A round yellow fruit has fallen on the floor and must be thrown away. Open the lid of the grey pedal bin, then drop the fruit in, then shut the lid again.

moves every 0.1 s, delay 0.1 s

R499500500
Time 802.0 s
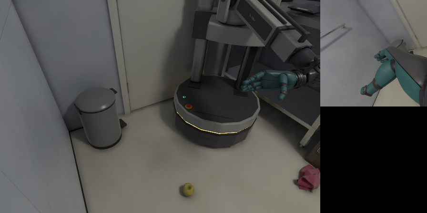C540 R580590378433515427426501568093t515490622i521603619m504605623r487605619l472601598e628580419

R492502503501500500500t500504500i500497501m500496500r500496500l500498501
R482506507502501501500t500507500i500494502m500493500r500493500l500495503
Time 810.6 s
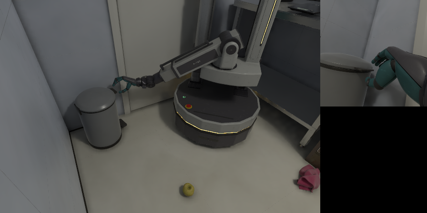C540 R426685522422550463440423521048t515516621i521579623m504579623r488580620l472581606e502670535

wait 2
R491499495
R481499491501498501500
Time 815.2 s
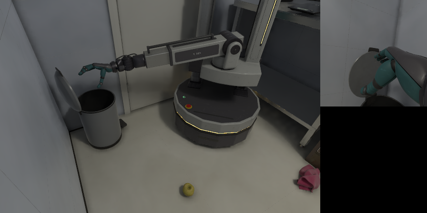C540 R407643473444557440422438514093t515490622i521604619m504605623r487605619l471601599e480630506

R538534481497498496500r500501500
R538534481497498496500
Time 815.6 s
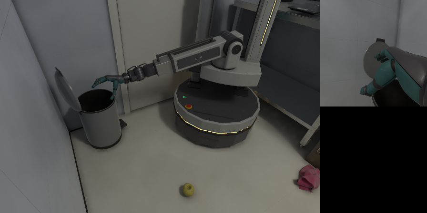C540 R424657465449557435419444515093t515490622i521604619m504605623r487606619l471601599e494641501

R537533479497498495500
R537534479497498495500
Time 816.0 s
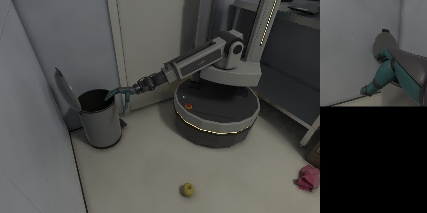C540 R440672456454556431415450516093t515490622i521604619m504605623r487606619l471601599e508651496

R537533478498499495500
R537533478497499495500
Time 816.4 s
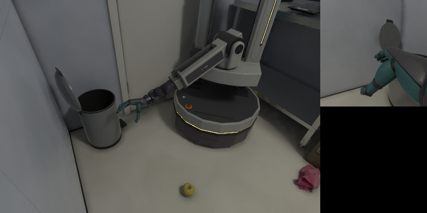C540 R456686447459556428412457517093t515490622i521604619m504605623r487606619l471601599e520660489

R538532477498500495500
R538532478498500495500
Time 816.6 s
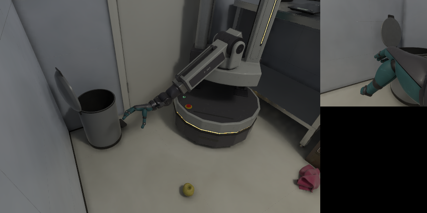C540 R464693442460556428410460519093t515490622i521604619m504605623r487606619l471601599e527665485

R538531478499500495500
R538531478499500495500
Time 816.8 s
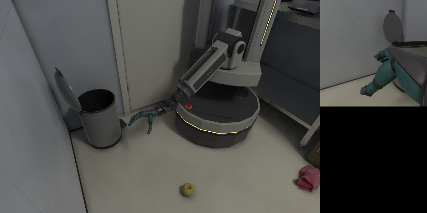C540 R473700437461556427409463520093t515490622i521604619m504605623r487606619l471601599e534670482

R538531478499501494500
R538530478499501494500
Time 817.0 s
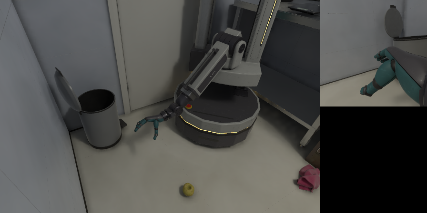C540 R481706432463557427408467521093t515490622i521604619m504605623r487606619l471601599e540674478

R538530478499501495500
R539530478499502495500
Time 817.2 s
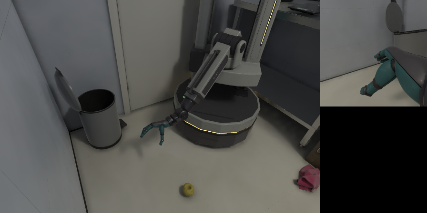C540 R490713427464558427407470523093t515490622i521604619m504605623r487606619l471601599e546679473

R539530478500502494500
R539529478500502494500
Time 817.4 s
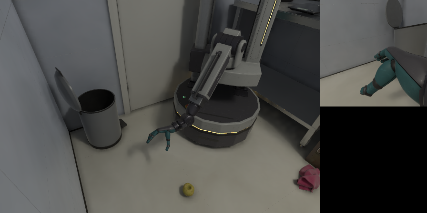C540 R498719423464558427407474525093t515490622i521604619m504605623r487606619l471601599e553683469

R539529478500502494500
R539530478500501494500
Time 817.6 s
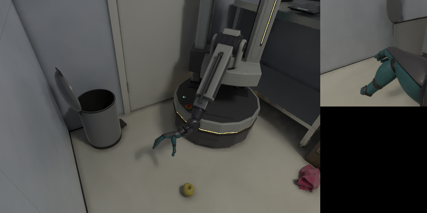C540 R507726418465560428406478527093t515490622i521604619m504605623r487606619l471601599e560687464

R539530478500501494500
R539529478501502494500
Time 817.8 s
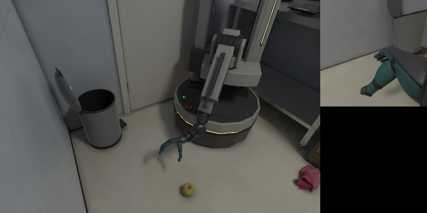C540 R515732413467561428406482528093t515490622i521604619m504605623r487606619l471601599e566692459

R539529478501502494500
R539529478501502494500
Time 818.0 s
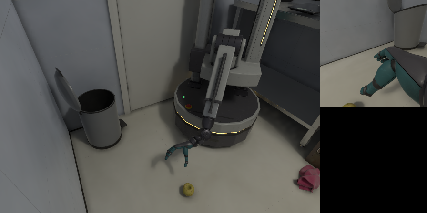C540 R524739409467563429406486530093t515490622i521604619m504605623r487606619l471601599e573696454

R538528478501502494500
R536526479500502494500
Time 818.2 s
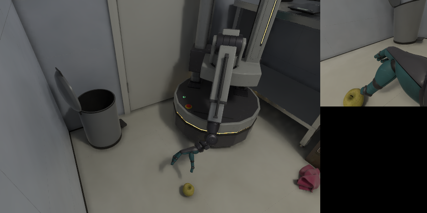C540 R533745404468564430406489532093t515490622i521604619m504605623r487606619l471601599e579701449

R530522483500501494500
R522516488501501495500
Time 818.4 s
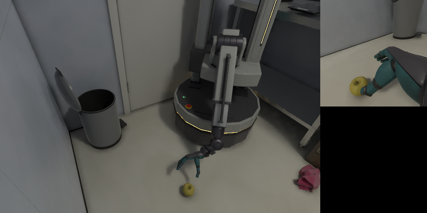C540 R540750401470565430406493534093t515490622i521604619m504605623r487606619l471601599e585704445

R511508493
R503502497
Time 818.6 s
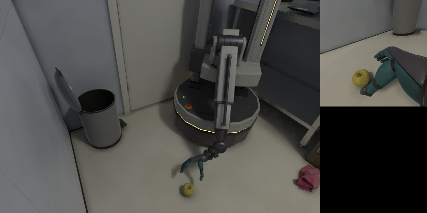C540 R543752399471566431406494535093t515490622i521604619m504605623r487606619l471601599e587705443

hold
hold
hold
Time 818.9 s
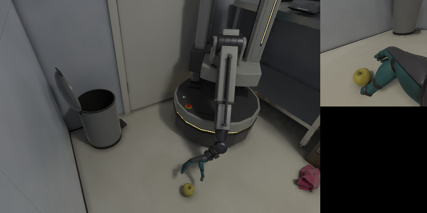C540 R543752399471566431406495534093t515490622i521604619m504605623r487606619l471601599e587705443

hold
R499501500
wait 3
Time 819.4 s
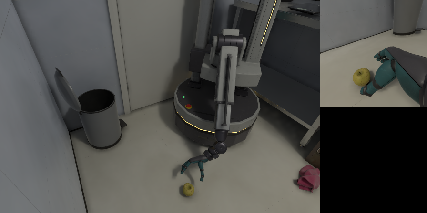C540 R542752399471566431406495534093t515490622i521604619m504605623r487606619l471601599e586705443

R498505494499500500500t500504500i500497501m500496500r500496500l500498501
R495511488499500501500t500505500i500495502m500495500r500495500l500497502
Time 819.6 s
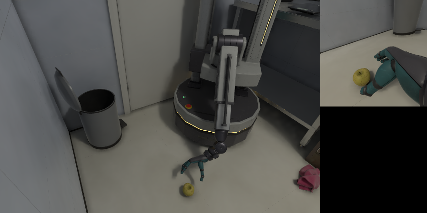C540 R542753398471566431406495534093t515491622i521604619m504604623r487605619l471601599e586706442

R493516482499500501500t500505500m500495500r500495500
R492518478498500501500t500505500m500495500r500495500
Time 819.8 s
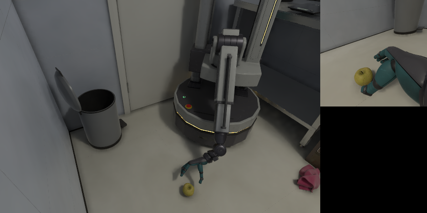C540 R540756394470565430406494534091t515495622i521600620m504601623r487601619l471599600e585710439

R492519478498499501500t500505500i500496501m500495500r500495500l501497501
R492518480499499501500t500505500i500496501m500495500r500495500l501497502
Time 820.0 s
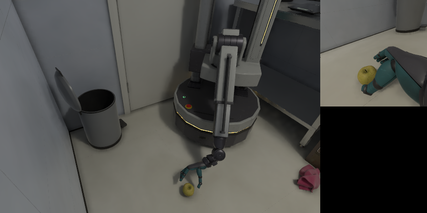C540 R539760389470564429406494534086t515497622i521598621m504598623r487598620l472598600e583715434

R493516483499500501500t500505500i500496501m500495500r500495500
R494513487t500505500m500495500r500495500l500501500
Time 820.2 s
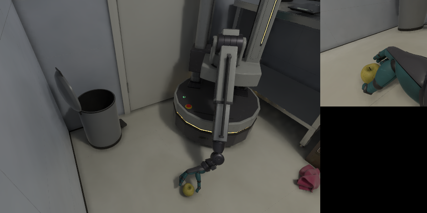C540 R537764385470563429406493534080t515500622i521595621m504595623r488595619l472596601e582719431

R497507493500500501500t500504500m500495500r500495500l500498501
Rt500504500i500498500m500495500r500495500l500497502
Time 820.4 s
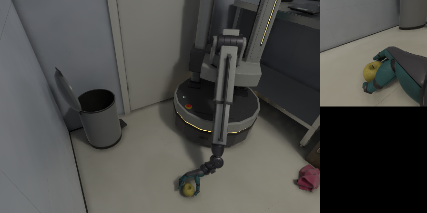C540 R536766383469563428406493534076t515503622i521595622m504592623r488592619l472596601e581721429

Rt500503500m500495500r500495500
Rt500503500i500498501m500495500r500495500l500496502
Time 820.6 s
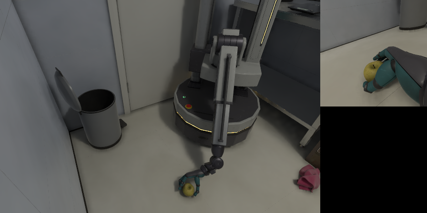C540 R536766383469563428406492534071t515505622i521593622m504589623r488589619l472593603e582721429

Rt500503500i500496501m500495500r500495500l500496502
Ri500492501m500495500r500495500l500496502
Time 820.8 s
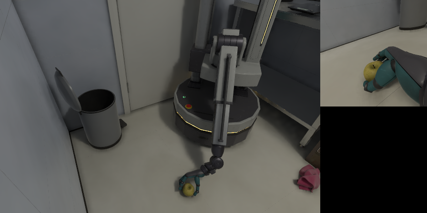C540 R536766383469563428406492534068t515506622i521592622m504586623r488586619l472591604e582721429

Rt500503500i500491501m500495500r500495500l500496501
Rt499498500i500493500m500495500r500495500l500496501
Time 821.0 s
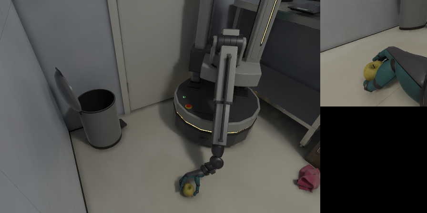C540 R536766383469563428406493534063t516507622i521586623m504583623r488583619l472588605e582721429

Ri500494500m500495500r500495500l500497501
Ri500495500m500501500r500495500l500501500
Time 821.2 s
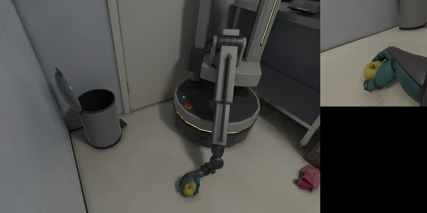C540 R536766383469563428406493534061t515506622i521582623m504581623r488580619l472586605e582721429

Ri500494500m500501500r500495500l500501500
Ri500494500r500495500l500497501
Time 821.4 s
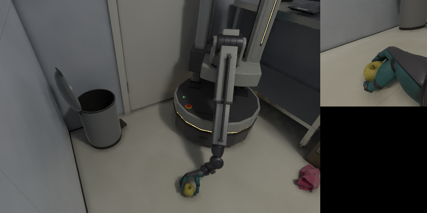C540 R536766383469563428406492534061t515505622i521579623m504582623r488577620l472587605e582721429

Ri500495500r500499500
Ri500495500r500501500l500496501
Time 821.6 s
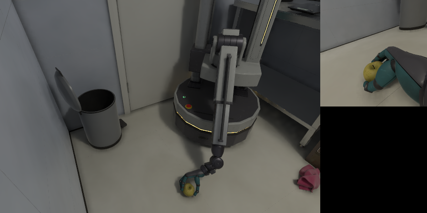C540 R536766383469563428406492534060t515504622i521576623m504582623r488576620l472584606e582721429

Rt500506500i500498500m500498500r500499500l500495501
Rt501516499i500494499m500496499r500498500l500492501
Rt502525497i500489499m500493499r500497499
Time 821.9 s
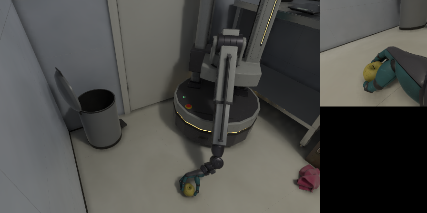C540 R536766383469563428406493534058t515506622i521576623m504581623r488576620l472581606e582721429

Rt501525496i500486498r500496499
R500494500t500526495i500481498m500490499r500495499l500498501
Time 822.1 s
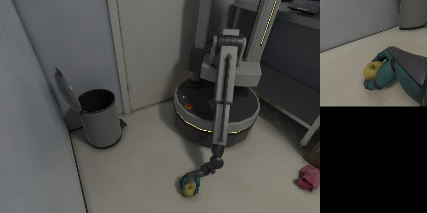C540 R536766383469563428406493534054t516510623i521577623m504580623r487576619l472576607e582721429

R500483499500499502500i500480497m500489499l500496501
R496471502500498504500t500524495
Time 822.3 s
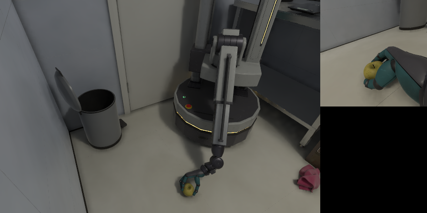C540 R536764383469563428406492534052t516511623i521575623m504579623r487576619l472575607e582719429

R487462510500498505500i499483497
R478460517501498506500
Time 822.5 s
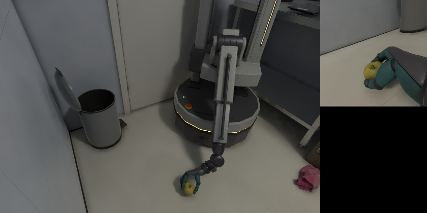C540 R535757384468562428406489532050t515511623i521574623m504577623r487574619l472572608e580712432

R471462522501498506500
R467464524501498506500
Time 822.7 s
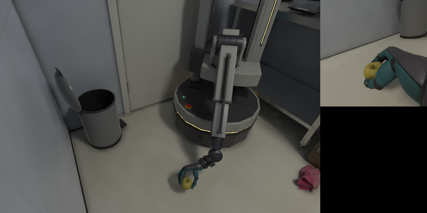C540 R529748389467561428406484530050t515511623i521574623m504577623r487574619l472572608e575706437

R466466526501498507500
R465468526501499507500
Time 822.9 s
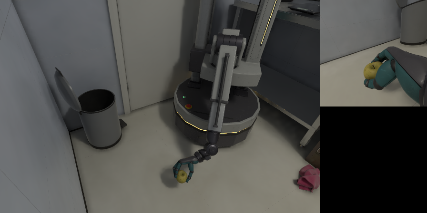C540 R522740394465560428406480528050t515511623i521574623m504577623r487574619l472572608e570700443

R464469527502499506500
R464470528502499506500
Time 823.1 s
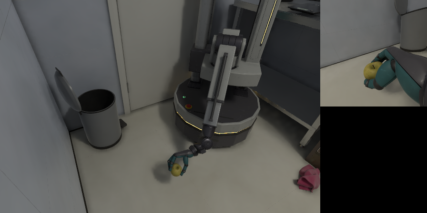C540 R514733400463559428407475527050t515511623i521574623m504577623r487574619l472572608e564695449

R464470528502499506500
R464471527502499506500
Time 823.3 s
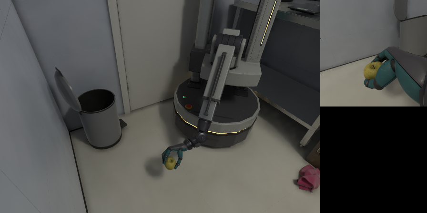C540 R506727406462559429408471525050t515511623i521574623m504577623r487574619l472572608e558690455

R463471527502499506500
R463472528502500506500
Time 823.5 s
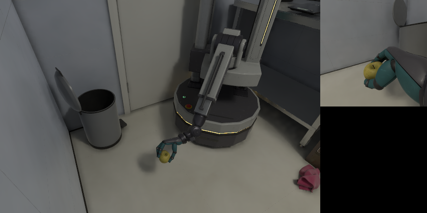C540 R498720412460559429409466523050t515511623i521574623m504577623r487574619l472572608e552685460

R463472528502500506500t500524494m501493498r501496500
R463472528502499506500
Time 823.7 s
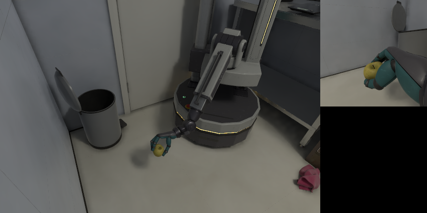C540 R490714419458558430410462522050t515511623i521574623m504577623r487574619l472572608e546681466

R463472528502499506500
R463472528502500506500
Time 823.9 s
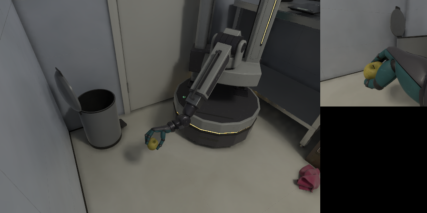C540 R482708425457558431411458520050t515511623i521574623m505577623r488574620l472572608e540677471

R462472528503500505500
R463472528503500505500
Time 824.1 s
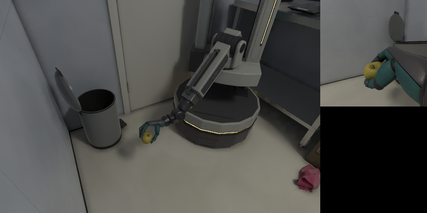C540 R474702431455557432413454519049t515512623i521574623m505577623r488574620l472572608e534672476

R463473528503501506500
R462473529504501506500
